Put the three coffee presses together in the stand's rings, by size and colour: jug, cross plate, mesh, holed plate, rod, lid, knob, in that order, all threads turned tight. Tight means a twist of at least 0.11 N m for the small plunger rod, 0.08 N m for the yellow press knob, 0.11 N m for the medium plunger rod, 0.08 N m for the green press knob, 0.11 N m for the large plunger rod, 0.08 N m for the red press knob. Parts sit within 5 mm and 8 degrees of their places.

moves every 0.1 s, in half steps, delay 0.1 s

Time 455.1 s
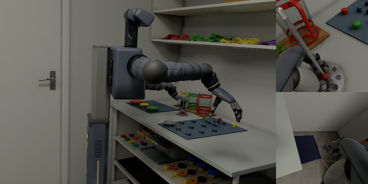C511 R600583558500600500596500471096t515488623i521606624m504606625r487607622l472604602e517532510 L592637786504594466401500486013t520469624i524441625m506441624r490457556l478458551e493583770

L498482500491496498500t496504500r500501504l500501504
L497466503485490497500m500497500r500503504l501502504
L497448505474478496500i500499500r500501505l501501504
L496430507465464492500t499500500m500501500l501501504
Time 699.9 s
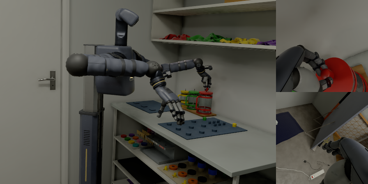C511 R538583541500600500575500433096t515488623i521606624m504606625r487607622l472604602e443531533 L635590798501600501424501435015t523468624i523435625m506441624r490457556l478459551e537559787

L503518495499566502500
L501520496499582502500t492468485
L501520498500586502500
L501522498501586504500
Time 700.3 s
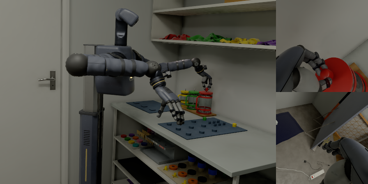C511 R538583541500600500575500433096t515488623i521606624m504606625r487607622l472604602e443531533 L635590798501600500405501469015t521467623i523435625m505440624r490457556l478459551e534558790

L501522498499586504500t494469486
L501522498499586504500
L501522496500582502500
L499522494500556502500
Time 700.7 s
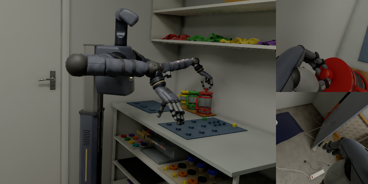C511 R538583541500600500575500433096t515488623i521606624m504606625r487607622l472604602e443531533 L636590798501600500405501530015t517467624i523435625m505439624r490457556l478459551e540557786

L499522496
L498522499499484504500
L498522499499458504500t504467485i498518494m500515493
L497522497499466504500
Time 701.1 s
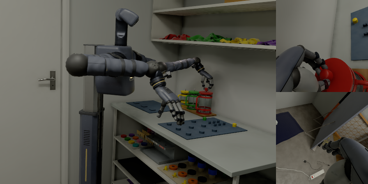C511 R538583541500600500575500433096t515488623i521606624m504606625r487607622l472604602e443531533 L636590798502600500411501546015t514468624i524436625m505439624r490457556l478459551e543556784

hold
hold
hold
L500518498t507473489i497514495m499514494
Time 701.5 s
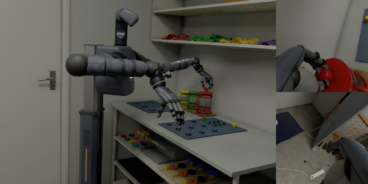C511 R538583541500600500575500433096t515488623i521606624m504606625r487607622l472604602e443531533 L636590797502600500405502532015t513467623i525437625m506438625r490457556l478459551e539557786

L500516498t503489497i499505499m500506498
L500514500t500501500i500499500m500499500
L500512500t500502500i500498500m501498500
L498508499t500503500i500497500m500497500
L498504499t500503500i500496500m500496500
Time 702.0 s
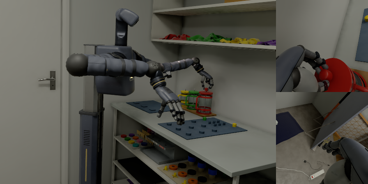C511 R539583542500600500575500433096t515488623i521606624m504606625r487607622l472604602e443531533 L636590797501600500405501532019t512470624i525435625m506436625r490457556l478459551e540557786

L500500500t502512500i500489500m500488500r500501504l501502502
L500494500i499492500m500487500l501502505
L500482500m500492500r500503504l500501504
L500472500t501503500m500499500r500501505l500501503
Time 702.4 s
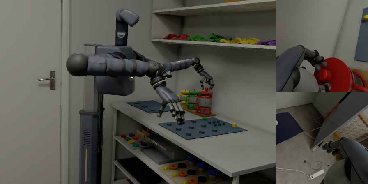C511 R539583542500600500575500433096t515488623i521606624m504606625r487607622l472604602e443531533 L636591797500600500405500532039t514479624i525426625m506425625r490458559l479460553e540557786

L498464500t501500501r500501505
L498462500l500500502
L500474500l501500502
Lr500500501
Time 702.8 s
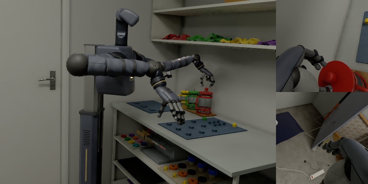C511 R539583542500600500575500433096t515488623i521606624m504606625r487607622l472604602e443531533 L636583797500600500405500532042t515482624i524425625m506424625r490460565l478461556e541555786

Lr500500501l501500502
hold
hold
Ll500500501 B500500495
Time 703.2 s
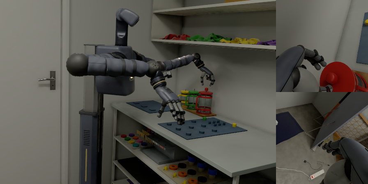C511 R539583542500600500575500433096t515488623i521606624m504606625r487607622l472604602e443531533 L636582797500600500405500532042t515481625i524425625m506424625r490460566l479461559e541554786

B500500485
B500500473
L501500496 B500500463
R497502497 B500500454
